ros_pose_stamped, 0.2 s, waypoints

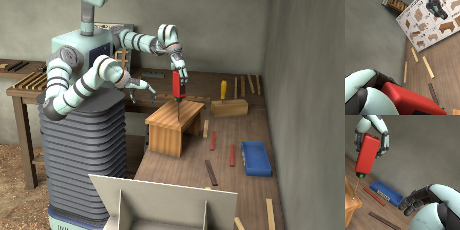R 513 -351 333, 1 37 -93, 91 39 16, 53, tips 13 7 105, 18 72 106, 4 72 105. L 577 -148 351, 7 7 -99, -77 63 -1, 35, tips 19 -15 104, 16 -63 105, 3 -61 104. Base. Camera 1138 -1584 893, -35 84 -41, 92 39 2
right_pose: {position: {x: 0.5125, y: -0.3511, z: 0.3334}, orientation: {x: -0.530, y: -0.827, z: -0.160, w: 0.097}}
right_gripper: {position: 0.0527}
right_thumb: {thumb_x: 0.0127, thumb_y: 0.0068, thumb_z: 0.1047}
right_index: {index_x: 0.0178, index_y: 0.0721, index_z: 0.1058}
right_middle: {middle_x: 0.0036, middle_y: 0.0721, middle_z: 0.1052}
left_pose: {position: {x: 0.5771, y: -0.1482, z: 0.3510}, orientation: {x: -0.428, y: 0.903, z: 0.016, w: 0.049}}
left_gripper: {position: 0.0348}
left_thumb: {thumb_x: 0.0187, thumb_y: -0.0149, thumb_z: 0.1038}
left_index: {index_x: 0.0162, index_y: -0.0632, index_z: 0.1049}
left_middle: {middle_x: 0.0029, middle_y: -0.0613, middle_z: 0.1037}
base: {forward: 0.0000, left: 0.0000, turn_left: 0.000}

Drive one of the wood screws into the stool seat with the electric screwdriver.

right_pose: {position: {x: 0.5145, y: -0.3519, z: 0.3323}, orientation: {x: -0.531, y: -0.827, z: -0.159, w: 0.098}}
right_gripper: {position: 0.0530}
right_thumb: {thumb_x: 0.0124, thumb_y: 0.0065, thumb_z: 0.1045}
right_middle: {middle_x: 0.0039, middle_y: 0.0728, middle_z: 0.1054}
left_pose: {position: {x: 0.5796, y: -0.1485, z: 0.3369}, orientation: {x: -0.424, y: 0.904, z: 0.020, w: 0.047}}
left_gripper: {position: 0.0197}
left_thumb: {thumb_x: 0.0163, thumb_y: -0.0469, thumb_z: 0.0932}
left_index: {index_x: 0.0172, index_y: -0.0419, index_z: 0.0991}
left_middle: {middle_x: 0.0036, middle_y: -0.0522, middle_z: 0.1016}
